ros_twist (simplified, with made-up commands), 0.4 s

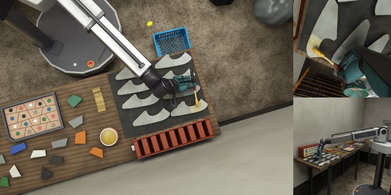R 843 -106 850, 76 59 -28, -32 -5 -95, 6, tips 14 36 122, 20 57 122, 4 56 123, -13 54 120, -28 55 107. Base. Camera 728 -356 2144, -4 8 -100, 90 44 0

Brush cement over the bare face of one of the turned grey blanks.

twist: {linear: {x: 0.054, y: -0.015, z: 0.001}, angular: {x: 0.00, y: 0.00, z: 0.00}}
gripper: {position: 0.000}
thumb: {thumb_x: 0.000, thumb_y: 0.000, thumb_z: 0.000}
index: {index_x: 0.000, index_y: 0.000, index_z: 0.000}
middle: {middle_x: 0.000, middle_y: 0.000, middle_z: 0.000}
ring: {ring_x: 0.000, ring_y: 0.000, ring_z: 0.000}
little: {little_x: 0.000, little_y: 0.000, little_z: 0.000}
cmd_vel: {linear: {x: 0.000, y: 0.000}, angular: {z: 0.000}}
